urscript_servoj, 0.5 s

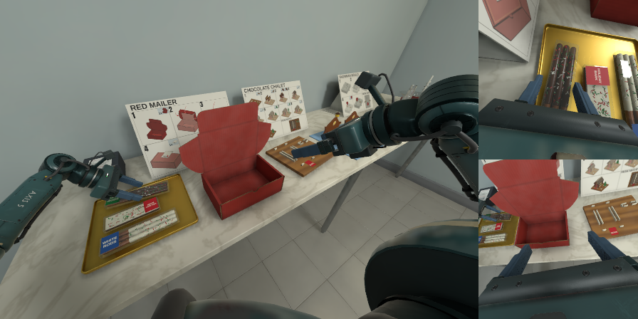R joints 0 70 40 143 -97 86 26, 369 -308 1052, 74 22 -64, 30 -95 2, 110. L joints 59 30 -43 57 -89 83 -73, 602 186 825, 7 -66 -74, -100 -9 -2, 59. Torso joints 309. Base. Camera 111 -28 1252, 76 -26 -59, -33 -95 0
servoj([-0.0057, 1.2187, 0.6932, 2.5018, -1.6959, 1.4972, 0.4567]) # right
rq_move(0) # right
servoj([1.0219, 0.5266, -0.7433, 0.9888, -1.5608, 1.4564, -1.2654]) # left
rq_move(118) # left
set_torso([0.309])
set_base([0.000, 0.000, 0.0000])

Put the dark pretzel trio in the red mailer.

servoj([-0.0041, 1.2210, 0.6935, 2.5005, -1.6936, 1.4972, 0.4574]) # right
servoj([1.0357, 0.5203, -0.7500, 0.9819, -1.5556, 1.4815, -1.2546]) # left
rq_move(154) # left
